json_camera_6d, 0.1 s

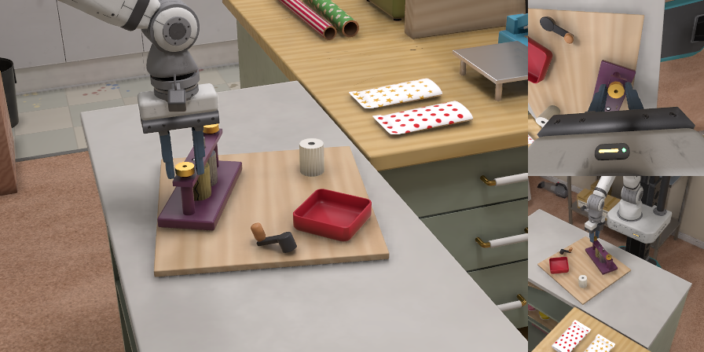R -119 -13 1320, 5 88 46, -98 14 -16, 33. Camera 708, -4 -88 -47
{"arm": {"position": [-0.119, -0.013, 1.320], "rotation": [0.207, 0.445, -0.871, -0.977, 0.144, -0.159], "gripper": 0.033}}

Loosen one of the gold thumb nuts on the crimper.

{"arm": {"position": [-0.119, -0.013, 1.319], "rotation": [-0.267, 0.464, -0.845, -0.962, -0.077, 0.262], "gripper": 0.033}}
